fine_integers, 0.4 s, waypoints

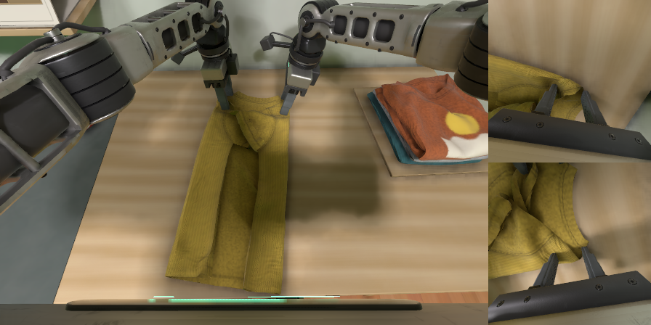R 567 -107 815, -2 16 -99, 99 -14 -5, 46. L 582 44 817, -7 -15 -99, 99 -15 -5, 46. Base. Head 0 58. Camera 108 0 1255, 53 0 -85, 0 -100 0
56705,-10712,81536,-22746,-19584,-1334,4585,58228,4438,81742,23245,20045,-2343,4609,0,0,0,-12,10111

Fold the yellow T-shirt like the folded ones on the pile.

56652,-10626,81060,-22747,-19588,-1349,3875,58273,4427,81577,23216,20036,-2304,3910,12,3,1,-12,10102
